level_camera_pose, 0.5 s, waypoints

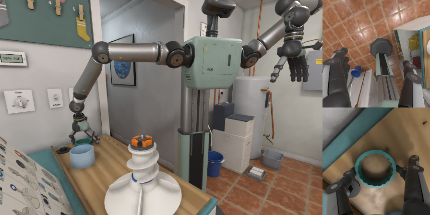R -483 389 878, -4 98 17, 98 0 18, 87, tips 0 -55 145, 23 84 143, 0 49 147, -23 84 143. L 529 13 652, 0 100 0, -96 0 -29, 126, tips 0 76 145, 23 -74 147, 0 -74 147, -23 -74 147. Base. Camera 425, 0 20 98, 100 1 0
R379597469496598517598500518087t500500500i500500500m500500500r500500500 L632503413500600500404500471126t500500500i500500500m500500500r500500500 B500500500

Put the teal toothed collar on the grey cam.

R384587464496598517598500519072t500519500i500505497m500472497r500497502
